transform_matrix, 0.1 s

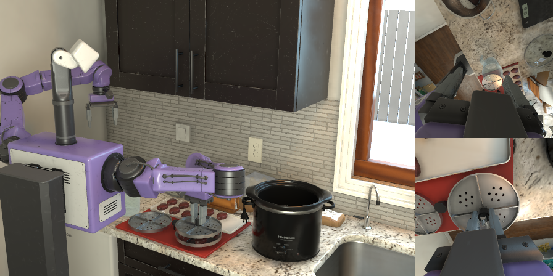R 374 -303 999, 0 0 -100, -12 -99 0, 24. L 481 203 1276, 0 0 -100, 77 -64 0, 94. Base. Camera -1100 -1089 1780, 86 44 -27, 46 -89 1
right matrix: 0.993 -0.119 0.003 0.374 -0.119 -0.993 0.002 -0.303 0.002 -0.003 -1.000 0.999; gripper: 0.024
left matrix: 0.643 0.766 -0.002 0.481 0.766 -0.643 0.002 0.203 0.000 -0.002 -1.000 1.276; gripper: 0.094
base: 0.000 0.000 0.000

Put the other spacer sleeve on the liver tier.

right matrix: 0.993 -0.119 -0.003 0.373 -0.119 -0.993 0.000 -0.303 -0.003 0.000 -1.000 0.999; gripper: 0.020
left matrix: 0.643 0.766 -0.002 0.481 0.766 -0.643 0.002 0.202 0.001 -0.003 -1.000 1.276
